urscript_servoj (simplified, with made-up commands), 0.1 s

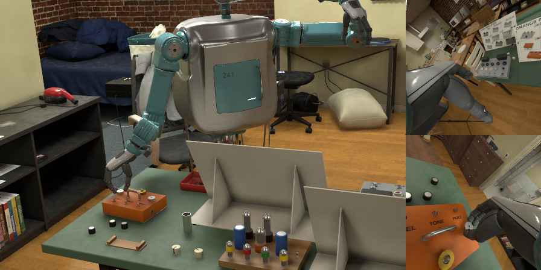R joints -2 16 27 107 -21 -103 77, 278 -546 69, 0 -1 -100, -31 -95 1, 20, tips 15 28 125, 24 64 125, 6 63 125. L joints 82 58 -28 119 76 -115 45, 415 315 492, 0 0 -100, -100 0 0, 96, tips 15 12 123, 21 -106 124, 4 -106 125. Torso joints 388. Base. Camera 1996 -953 807, -88 37 -31, 41 91 -6
right: servoj([-0.0289, 0.2788, 0.4667, 1.8752, -0.3655, -1.7960, 1.3386])
right: rq_move(202)
right: set_thumb([0.015, 0.028, 0.125])
right: set_index([0.024, 0.064, 0.125])
right: set_middle([0.006, 0.063, 0.125])
left: servoj([1.4270, 1.0128, -0.4971, 2.0801, 1.3252, -2.0135, 0.7783])
left: rq_move(0)
left: set_thumb([0.015, 0.012, 0.123])
left: set_index([0.021, -0.106, 0.124])
left: set_middle([0.004, -0.106, 0.125])
set_torso([0.388])
set_base([0.000, 0.000, 0.0000])

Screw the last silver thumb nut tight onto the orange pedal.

right: servoj([-0.0939, 0.3075, 0.4737, 1.9413, -0.2823, -1.7410, 1.2270])
right: rq_move(189)
right: set_thumb([0.015, 0.025, 0.124])
right: set_index([0.024, 0.067, 0.125])
right: set_middle([0.006, 0.066, 0.125])
set_base([0.000, 0.000, 0.0001])
